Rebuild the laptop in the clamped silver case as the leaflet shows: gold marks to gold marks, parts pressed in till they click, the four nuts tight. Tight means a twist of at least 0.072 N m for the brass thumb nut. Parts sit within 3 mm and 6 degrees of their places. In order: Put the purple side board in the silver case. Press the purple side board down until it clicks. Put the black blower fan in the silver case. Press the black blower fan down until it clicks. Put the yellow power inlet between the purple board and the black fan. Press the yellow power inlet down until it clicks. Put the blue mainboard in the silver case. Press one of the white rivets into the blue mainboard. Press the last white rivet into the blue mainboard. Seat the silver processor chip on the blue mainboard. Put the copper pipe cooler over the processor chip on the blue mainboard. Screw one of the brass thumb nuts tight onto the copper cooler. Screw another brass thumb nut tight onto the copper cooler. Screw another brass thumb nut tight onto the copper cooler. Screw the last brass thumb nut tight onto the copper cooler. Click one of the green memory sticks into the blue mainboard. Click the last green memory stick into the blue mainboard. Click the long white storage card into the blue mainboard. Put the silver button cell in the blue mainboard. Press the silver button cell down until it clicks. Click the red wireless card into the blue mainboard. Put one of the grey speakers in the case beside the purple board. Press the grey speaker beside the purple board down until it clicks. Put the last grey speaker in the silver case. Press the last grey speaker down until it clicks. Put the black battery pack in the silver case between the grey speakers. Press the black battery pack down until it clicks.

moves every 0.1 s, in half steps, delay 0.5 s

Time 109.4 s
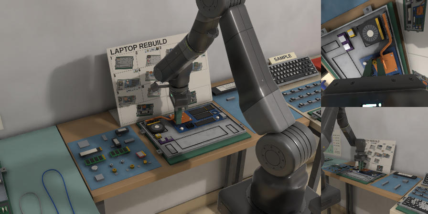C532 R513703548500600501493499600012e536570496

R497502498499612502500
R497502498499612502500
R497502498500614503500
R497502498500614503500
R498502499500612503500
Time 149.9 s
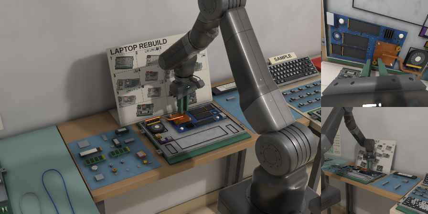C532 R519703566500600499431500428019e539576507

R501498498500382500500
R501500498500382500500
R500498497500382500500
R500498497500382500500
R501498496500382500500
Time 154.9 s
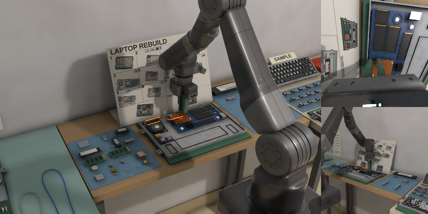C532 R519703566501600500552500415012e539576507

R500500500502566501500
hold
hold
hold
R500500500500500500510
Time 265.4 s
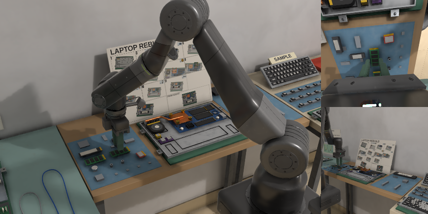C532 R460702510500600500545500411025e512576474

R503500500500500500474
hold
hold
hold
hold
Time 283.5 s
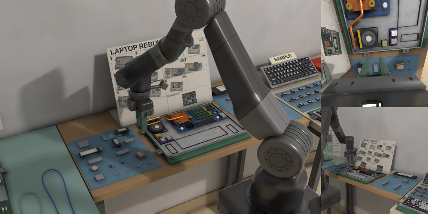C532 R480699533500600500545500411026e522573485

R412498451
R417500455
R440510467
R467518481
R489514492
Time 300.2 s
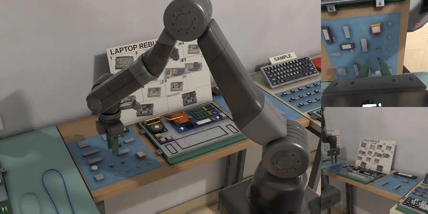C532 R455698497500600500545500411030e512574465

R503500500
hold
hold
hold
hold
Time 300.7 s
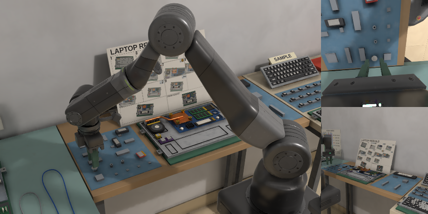C532 R442702489500600500545500411030e504580461

hold
R504498501
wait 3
R503508500498502499500
R502518501
R502524501
R501520498
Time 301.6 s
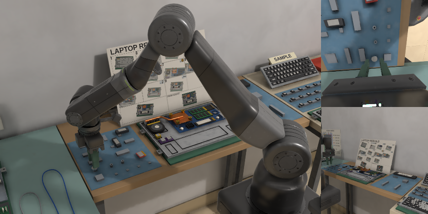C532 R442703489500600500545500411030e504580462

R501512498
hold
hold
R503498500499500502470
hold
hold
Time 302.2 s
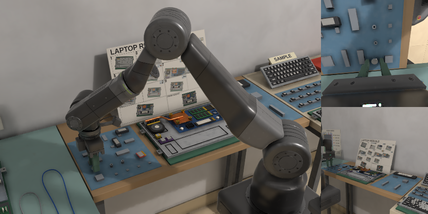C532 R442707489500600499545499411030e502583462

hold
hold
hold
hold
hold
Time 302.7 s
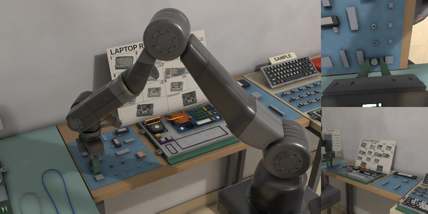C532 R442708489500600499545499411030e501583462

R503480500
R506462502
R521452515
R541454529
R564468544
R581488556
R586498562
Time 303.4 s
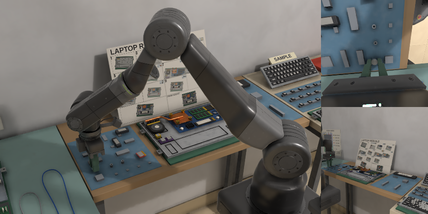C532 R442707489500600499545499411018e502582462

R588498563
R588498563
R588500563
R588498563503500500500
R589498562
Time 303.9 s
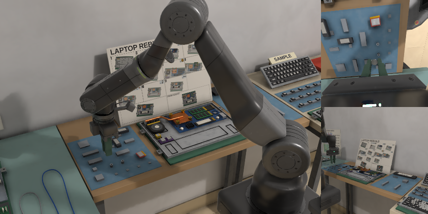C532 R455698498499600499545499411018e513574467

R589498562
R589498564
R588498563500500500500
R588500563
R588500563
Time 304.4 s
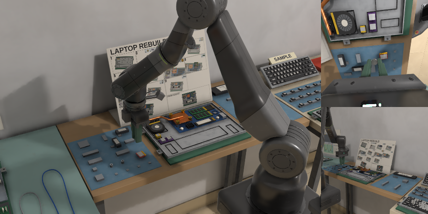C532 R476698514499600499545499411018e523569476

R589498562
R589498562
R589498562
R588500563
R586498562
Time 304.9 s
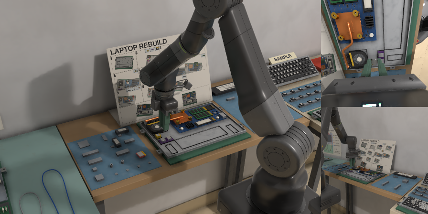C532 R502698533499600499545500411018e534566486

R586498562
R587500561
R583504560
R575510554
R547524534
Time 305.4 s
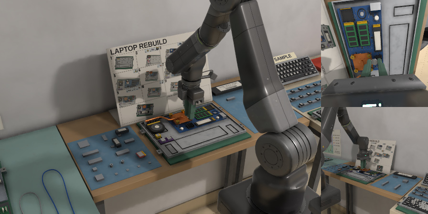C532 R526698551499600499545499411018e545567497

R521534512
R504524501
hold
R500500497502500501500
hold
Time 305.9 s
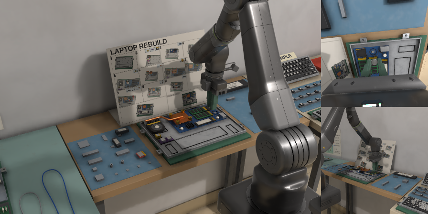C532 R548699567499600499545499411018e555570508

R500498500
hold
hold
hold
R500498497
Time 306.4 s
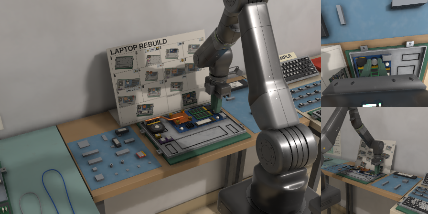C532 R551704569499600499545500411018e555573512

R498498496
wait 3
R500504500
R500508500
R500508500
R500506497
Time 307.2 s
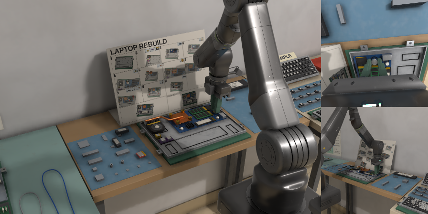C532 R551704569499600500545500411018e555573511

R500504497
R500502500500500500510
R500502500500500500507
hold
hold
hold
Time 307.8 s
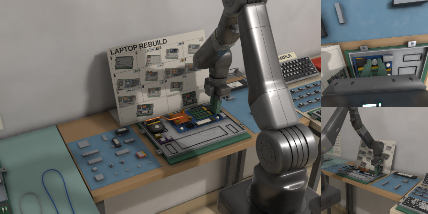C532 R551706569499600499545500411018e555574513

R500498497
R500494497
R501490498
R502490497
R501492498
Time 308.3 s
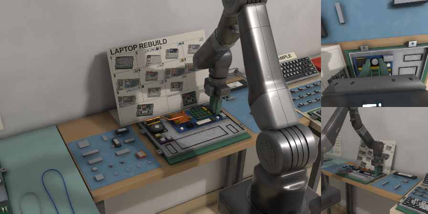C532 R551706569499600500545500411025e555574513

R501496498500500497500
hold
hold
hold
R500498497502500501482
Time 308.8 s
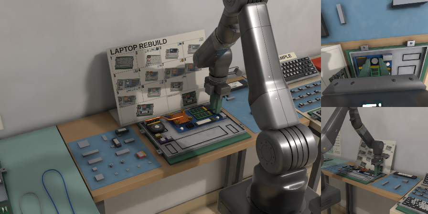C532 R551705569499600500545500411025e555573512

hold
R498498499500500500500
hold
hold
hold
R501502498
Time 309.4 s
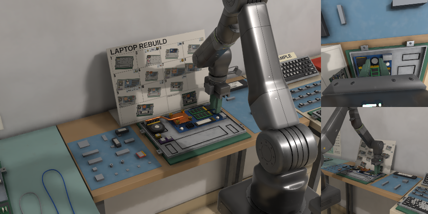C532 R551704569500600500545500411025e555573512

R501506498
R501510498
R501512498
R501514498
R501518498
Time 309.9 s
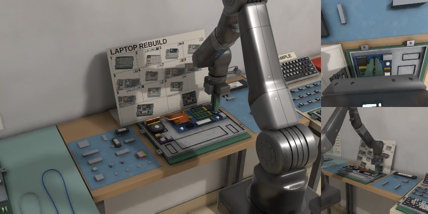C532 R551704569500600499545500411004e555573512

R501520498
hold
R501516498
R501506498
R501502498
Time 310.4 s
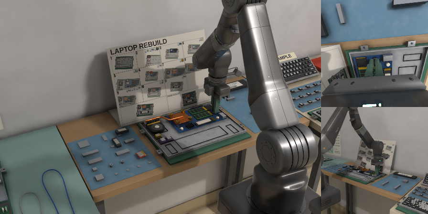C532 R551705569500600500545500411004e555574513

hold
hold
R498484496
R493468490
R468466469
R443478446500498500523
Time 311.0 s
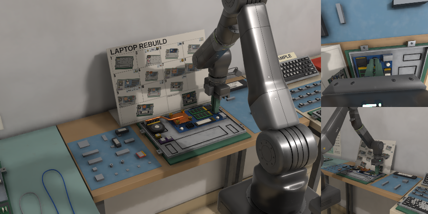C532 R551705569500600499545500411004e555574512

R425490433
R421496428500498500500
R421498428
R421498428499496502500
R421498428
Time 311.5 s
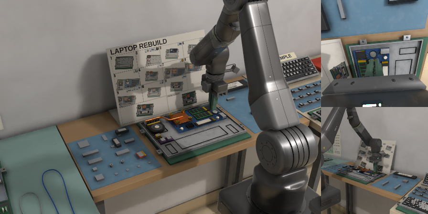C532 R546700565500600500545500411004e554571508

R421498428
R421500428500498500500
R421500428500496500500
R421498428
R421498428499498502500
